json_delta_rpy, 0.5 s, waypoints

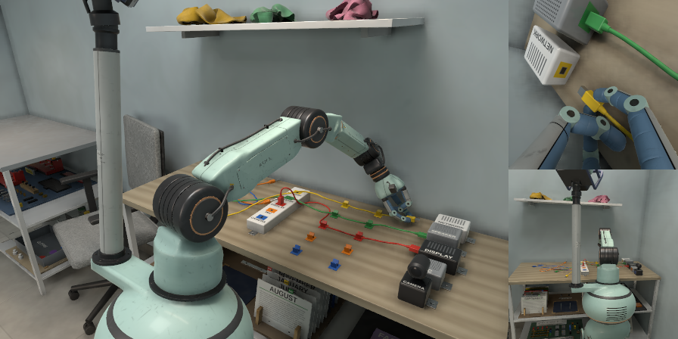R 626 -284 26, -2 -66 -75, -3 75 -66, 20, tips 0 27 99, 13 1 146, -13 2 146. Base. Camera -486 -518 622, 73 57 -37, 60 -80 -3

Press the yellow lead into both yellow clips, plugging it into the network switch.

{"arm": {"position": {"x": -0.1, "y": -27.9, "z": 4.9}, "rotation": {"roll": 1.4, "pitch": 0.5, "yaw": 0.0}, "grip": 0.03, "thumb": {"thumb_x": 0.0, "thumb_y": -0.1, "thumb_z": 0.1}, "index": {"index_x": -16.6, "index_y": -0.6, "index_z": -7.7}, "middle": {"middle_x": 16.4, "middle_y": -1.6, "middle_z": -8.0}}, "base": {"forward": 0.0, "left": -0.1, "turn_left": 0.0}}
